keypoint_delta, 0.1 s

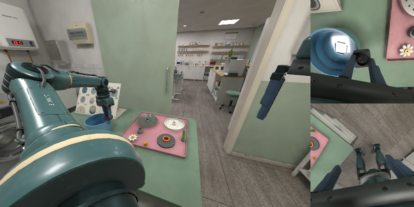R 241 97 123, 0 100 0, 59 0 -81, 110. L -303 339 574, 0 100 0, 84 0 -55, 32. Base. Head 54 24. Camera 473, 0 41 91, 100 0 0

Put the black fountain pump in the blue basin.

R500500500 L453501513490500503507500497 B500500500
